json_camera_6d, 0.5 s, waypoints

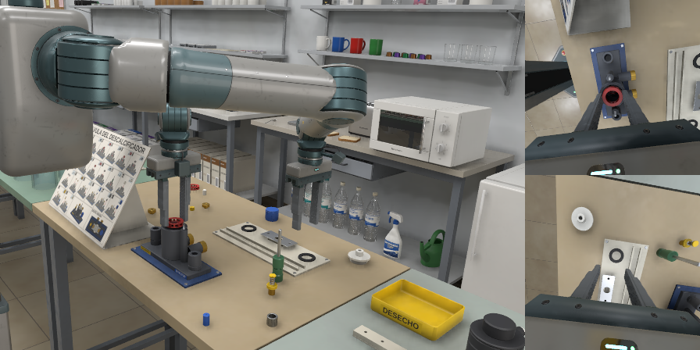R 115 126 1320, -5 96 28, -74 16 -66, 58. L -223 109 1245, -5 96 28, 73 -15 66, 46. Base. Camera 590, 5 -96 -28
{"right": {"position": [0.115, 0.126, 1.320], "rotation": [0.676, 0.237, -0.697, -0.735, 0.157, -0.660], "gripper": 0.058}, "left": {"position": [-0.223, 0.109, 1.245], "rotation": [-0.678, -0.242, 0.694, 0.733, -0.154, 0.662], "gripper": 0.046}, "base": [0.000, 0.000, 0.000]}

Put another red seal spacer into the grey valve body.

{"right": {"position": [0.115, 0.126, 1.320], "rotation": [0.676, 0.236, -0.698, -0.735, 0.157, -0.660], "gripper": 0.058}, "left": {"position": [-0.223, 0.117, 1.247], "rotation": [-0.678, -0.238, 0.695, 0.733, -0.156, 0.662], "gripper": 0.038}, "base": [0.000, 0.000, 0.000]}
